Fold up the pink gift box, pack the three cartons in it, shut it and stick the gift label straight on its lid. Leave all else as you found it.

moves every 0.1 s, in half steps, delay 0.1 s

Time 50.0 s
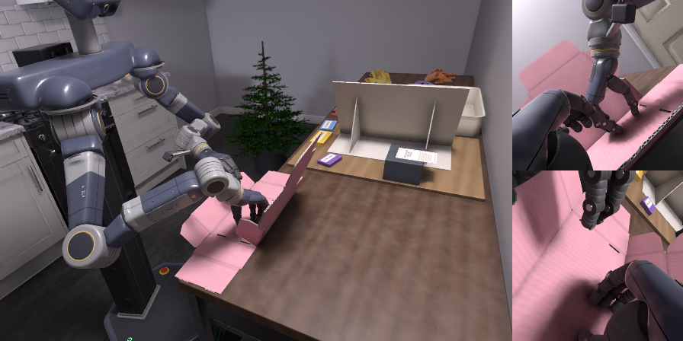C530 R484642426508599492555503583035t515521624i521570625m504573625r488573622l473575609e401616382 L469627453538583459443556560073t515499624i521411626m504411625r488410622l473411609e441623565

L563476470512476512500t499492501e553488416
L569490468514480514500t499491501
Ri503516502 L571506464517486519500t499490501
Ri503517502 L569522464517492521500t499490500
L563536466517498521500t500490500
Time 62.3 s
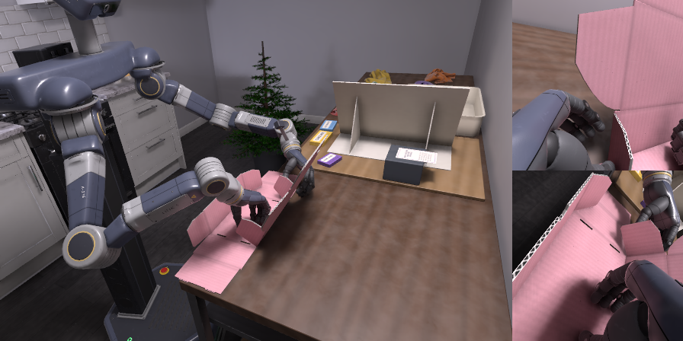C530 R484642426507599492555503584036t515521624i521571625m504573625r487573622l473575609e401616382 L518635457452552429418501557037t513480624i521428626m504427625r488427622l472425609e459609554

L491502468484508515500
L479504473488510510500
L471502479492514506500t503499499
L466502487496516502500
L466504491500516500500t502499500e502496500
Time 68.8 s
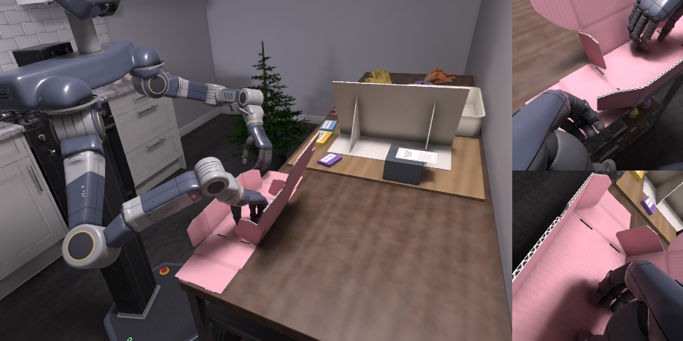C530 R484642426507599491555503584036t515521624i521571625m504573625r487573622l472575609e401615382 L482632494457588483431480570036t515478624i521427625m504427625r488427621l472425609e449594589

L500502440504502500500e541492463
Ri502519502 L512502440500486502500e535496463
L516500451498472502500
L517502459498466502500
L515504460496466502500
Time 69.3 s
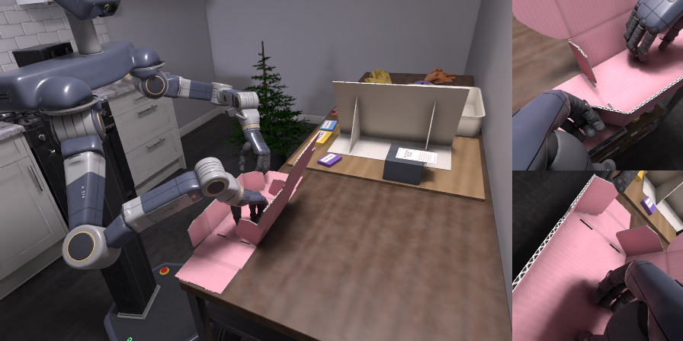C530 R484642426507599492555503584036t515521624i521571625m504573625r487573622l472575609e401616382 L484632480459588477421479558035t515478624i521428625m504427625r488427621l472425609e457593581

L499508460496472502500
L483512461498480502500
L479512461498488500500e511506478
L481510461498492500500
L487506458
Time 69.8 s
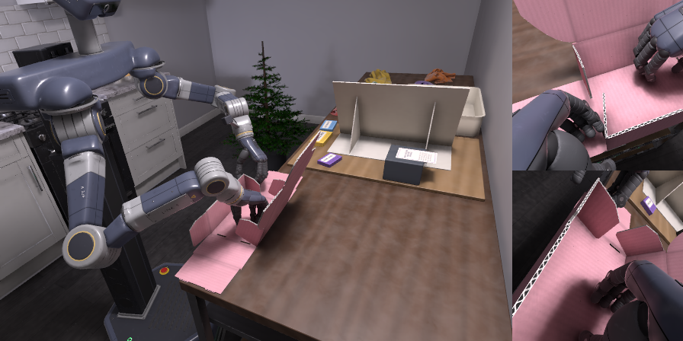C530 R484642426507599492555503584036t515521624i521571625m504573625r487573622l472575609e401616382 L481634470464587467412480543036t515478624i521428625m504427625r488427621l472425609e460595574

L493504458
L501502458
L507500460
L505500476
L504502492
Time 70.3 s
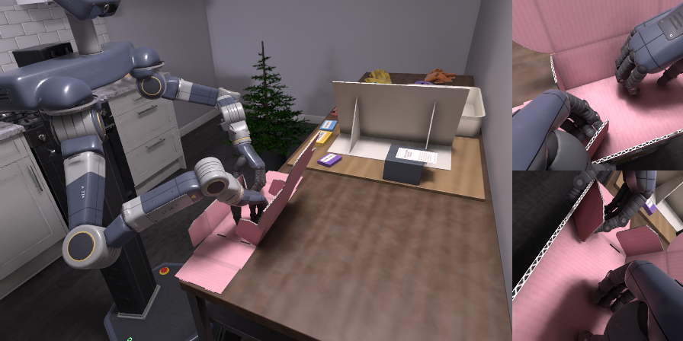C530 R484642426507599492555503584036t515521624i521571625m504573625r487573622l472575609e401616382 L480634460463587467412479543037t514480624i521427626m504427625r488427621l472425609e464595565

hold
hold
L500500500t501499500m500505500r500504500l500505500
L496500502m500512500r500511500l500512500
L496500504m500512500r500511500l500512500
L496500504t501492499i500504499m500498499r500502500l501501500
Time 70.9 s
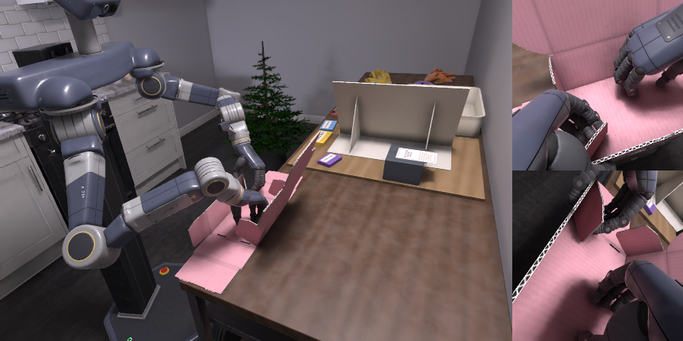C530 R484642426507599492555503584036t515521624i521571625m504573625r487573622l472575609e401616382 L479634460463587467412479543033t515480624i521427626m504435626r488434621l472434609e464596566

L494500502t501483496i500509498m500497498e502492504
L494500502t501482496i500509498m500499498e502492504
L496500502t501486496i500510498m500503499r500501500l500500499
L498500502t501491498i499508499m500504500r500503500l500503500
Ri502518502 Lt500494499i499507499r500504500
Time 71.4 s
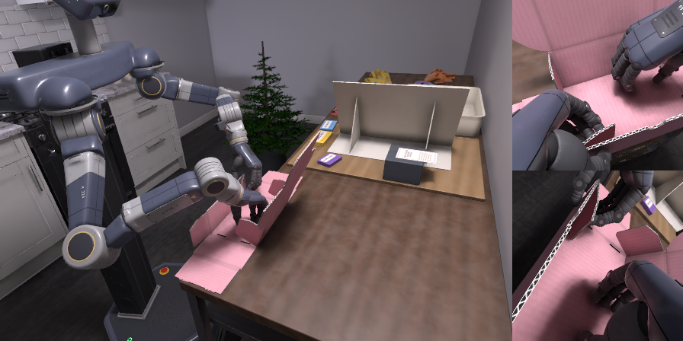C530 R484642426507599492555503584036t515521624i521571625m504573625r487573622l472575609e401616382 L477633461463587467412479543013t516464621i521437624m504436624r488435621l473433609e464595567

Lt500494499i500506499m500503500r500504500l500503500
Lt500494499i500505499m500503500r500504500l500504500
Lt500493498i500505499m500504499r500503500l500504500
Lt500493498r500503500l500503500
Lt500492498i500506499m500503500l500502500
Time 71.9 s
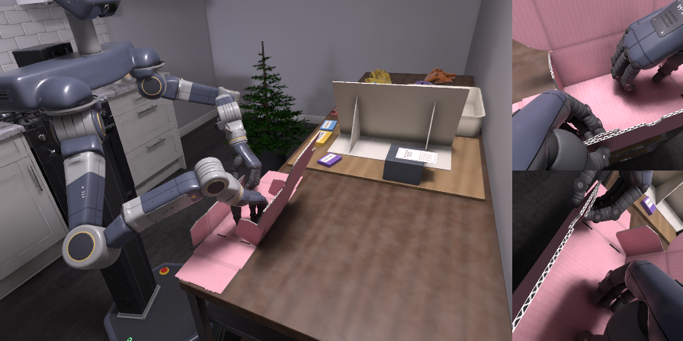C530 R484642426507599492555503584036t515521624i521571625m504573625r487573622l472575609e401616382 L477633461463587467412479543006t516462622i521441624m504441624r488441621l473439609e464595567

R498534498 Lt501488496i500508497m500504499r500502500l500502500
R500524500 Lt501484494i500510497m500504499
R500510502 L502502500m500504498
R500486502 Lm500505498r500503500l500502500
R500460506 Li499510496
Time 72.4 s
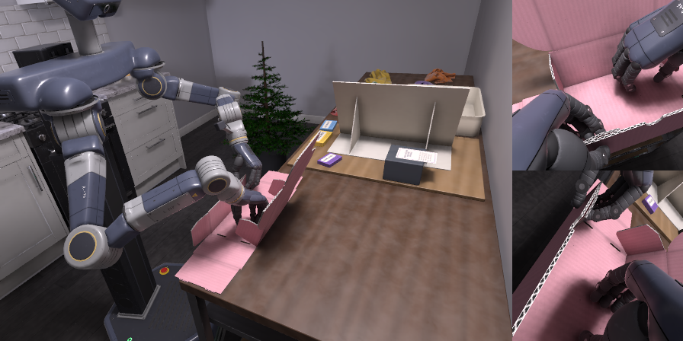C530 R484641426505599490554506584042t515521624i522584627m504573625r487573622l472575609e403614381 L478633461463587467412479543004t516461622i521442624m504442624r487443622l473442609e464595567

R498424506i500498500 Lt501485495i499511496m500506499r500503499l500502500
R492404500i498487499e531448473 Lr501504498
R477410479i498486499 Lt500488496i499509497m500505498
R465428457500498498500i499491499 Lt500490496i500506498m500504498r500502499
R470460437504490490500 Lt499492498i500504499m501503499r500501500
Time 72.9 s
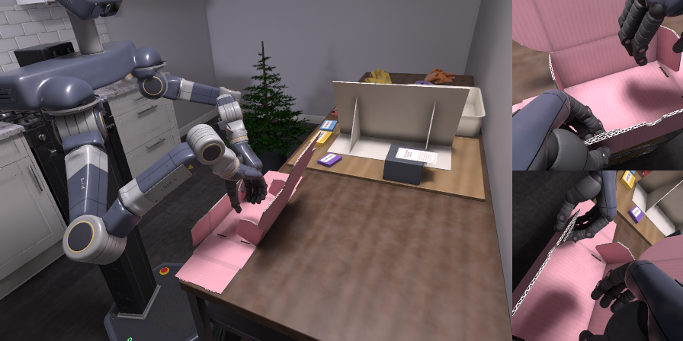C530 R480619421506599488554507584037t515521624i521574626m504573625r487573622l472575609e406604375 L478633461463587467412479543004t516462623i521443624m504443624r488444621l472444609e464595567

R484490432508484486500 Lt499495498i500503499m501502499
R493502456506488490500 Lt499496499
Lt499498499i500501499m500501499
Li500502499
Lt499496499i500503500m500502500l500501500
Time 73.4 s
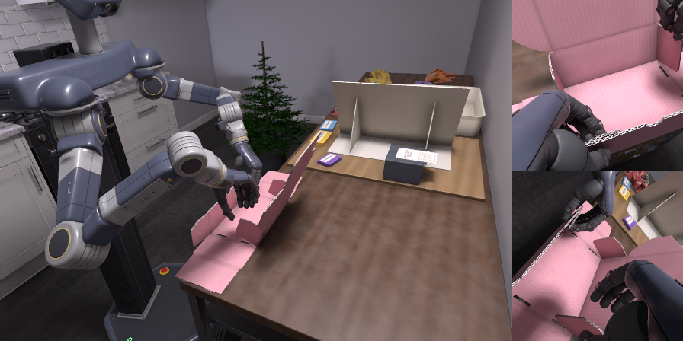C530 R479618412514599493547500588037t515521624i521572626m504573625r487573622l472575609e399607375 L478633461463587467412479543006t515464623i521443624m504443624r488444622l472444609e464595567

hold
Lt500493498i500503499m500502499
R496498502 Lt500494498
R494498502 Lt500495499i500501500m500502499l500501500
Lm500501500
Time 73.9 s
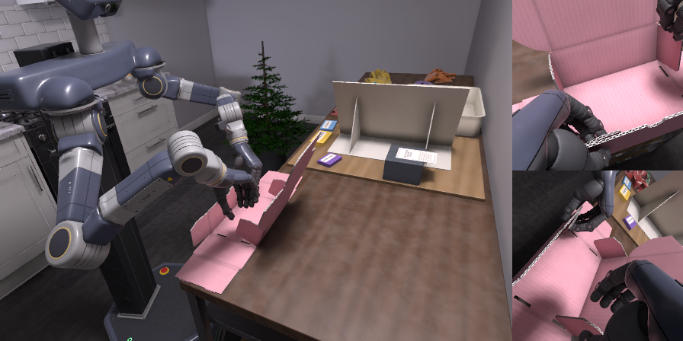C530 R478617412514599493547500588037t515521624i521572626m504573625r487573622l472575609e399607375 L478633461463587467412479543006t515464624i521443625m504444624r488445622l472445609e464595567

R498498502 Lt500494499i500502500m500502500
Lt500496499i500501500m500501500
Lt500498500i500499500
R498506502t500504501i500494500m500496501r500495500l500496500 Lt500499500m499500500
R498528502502500504500 Lt500499500i500499500
R498546500504500508500t500504500i500494500m500495500r500495500l500495500e492514508
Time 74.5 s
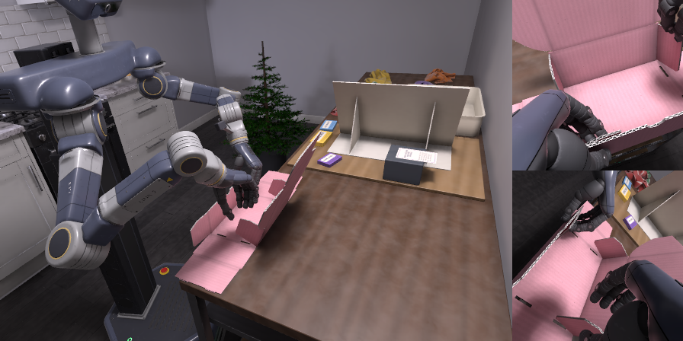C530 R478620412512599493547500588030t515523625i521568626m504570626r487570622l472572609e399608375 L478633461463587467412479543007t515465624i521442625m504443625r488445622l472445609e464595567

R500552500504500508500t500506500i500494500m500494500r500495500l500495500 Lt501500499m501500500
R500554500504500508500t500506500i500494500m500494500r500495500l500495500
R500554500504500508500t500505500i500494500m500495500r500495500l500494500 Lt500499500
R500548500502500508500t500505500i500494500m500494500r500495500l500494500 Lt500498500
R498530502502500504500t499506500i500494500m500494500r500495500l500494500 Lt500494499i500501500
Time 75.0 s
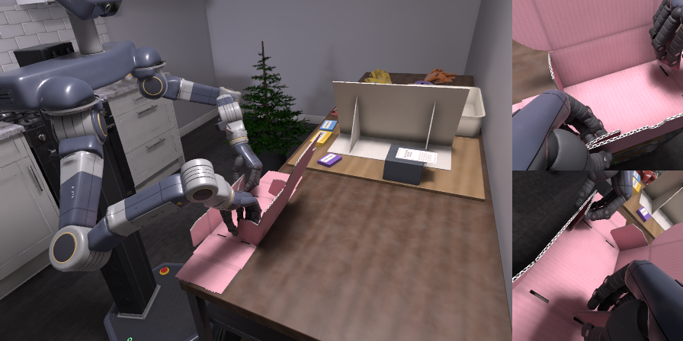C530 R478635412504600497547500588014t516531625i521559626m504562626r487562622l472563609e397613379 L478634461463587467412479543009t515466624i521442625m504443625r488445621l472445609e464595567

R498514502t499506500i500493500m500494500r500494500l500494500 Lt501496499
R498506500500500500500t500506499i500493499m500494499r500494500l500494500
Rt500506499i500495499m500494499r500494500l500494500 Lt500499500
R498498502t500504500i500498500m500495500r500494500l500495500
Rt501506498i500496499m500500499r500494499l500494500
